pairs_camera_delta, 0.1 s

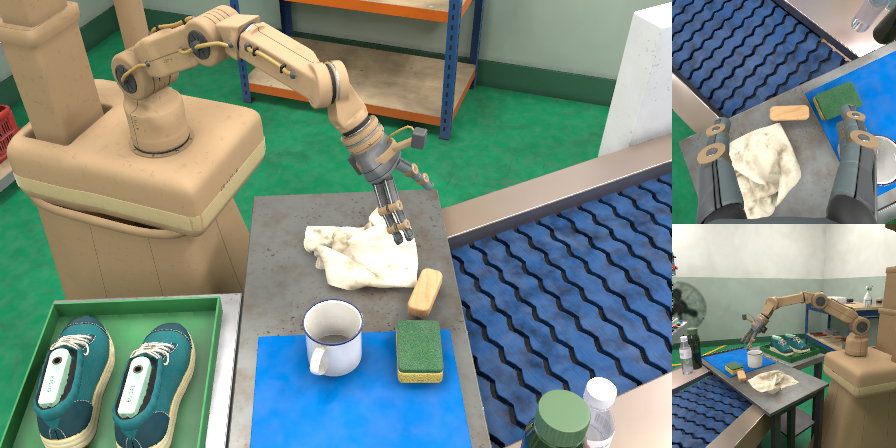R 117 -24 1061, 57 74 35, -37 62 -69, 106, tips 0 -63 122, 10 62 123, -10 62 123. Camera 1586, -3 -76 -65

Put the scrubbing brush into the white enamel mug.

position x=+0 y=+14 z=+11 index index_x=+0 index_y=+0 index_z=+0 middle middle_x=+0 middle_y=+0 middle_z=+0
